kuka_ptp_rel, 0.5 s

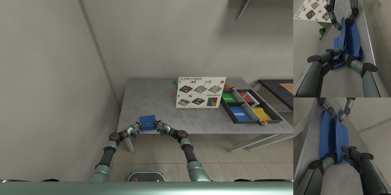R joints -3 1 71 82 -48 -77, 501 -71 833, 57 74 -36, 53 0 85, 0, tips 0 -10 147, 12 5 148, -12 8 148. L joints -6 -3 73 78 -47 -76, 487 43 833, 58 -73 -36, -53 -1 -85, 0, tips 0 7 144, 12 -8 146, -12 -7 146. Torso joints 836. Base. Head 0 49. Camera 131 0 1595, 66 0 -75, 0 -100 0

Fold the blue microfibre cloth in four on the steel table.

R: PTP_REL {A1 -1.41, A2 0.36, A3 1.48, A4 0.30, A5 -0.10, A6 0.08}
L: PTP_REL {A1 -2.35, A2 -0.48, A3 2.17, A4 -0.34, A5 0.03, A6 -0.23}
